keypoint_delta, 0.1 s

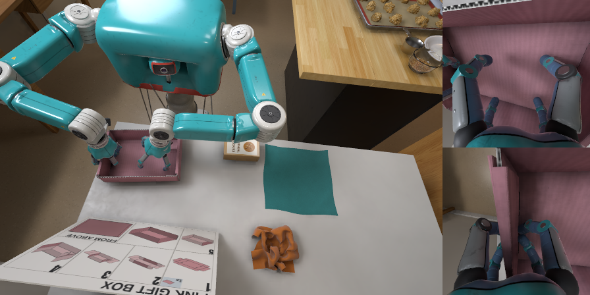R -365 716 321, -12 99 -2, 72 7 -69, 14, tips 0 -16 118, 12 0 116, 0 12 116, -15 0 117. L -204 700 325, -32 95 -1, 65 23 72, 100, tips 0 57 124, 57 0 123, 0 -57 123, -57 0 123. Base. Camera 1488, 4 88 47, 100 -5 0

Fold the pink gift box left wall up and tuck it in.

R499510499509500493488499513t500503499i494500498m500495498r510500496 L502509500500501503495497496t500503500i500500500m500500500r499500500 B500500500
